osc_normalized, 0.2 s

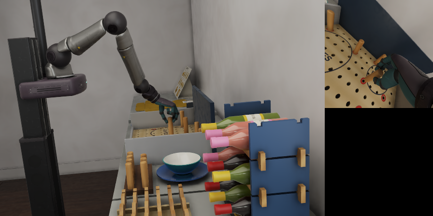R 565 57 152, 9 1 -100, 98 19 10, 18, tips 15 30 124, 24 63 125, 6 63 125, -10 42 56, -22 41 51. Base. Camera 497 -1664 556, 2 98 -19, 100 -4 -8

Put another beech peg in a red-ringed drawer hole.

[-0.001, 0.002, -0.042, 0.000, 0.000, 0.000, 0.93, 0.000, 0.000, 0.000, 0.000, 0.000, 0.000, 0.000, 0.000, 0.000, 0.000, 0.000, 0.000, 0.000, 0.000, 0.000, 0.000, 0.000, 0.000]
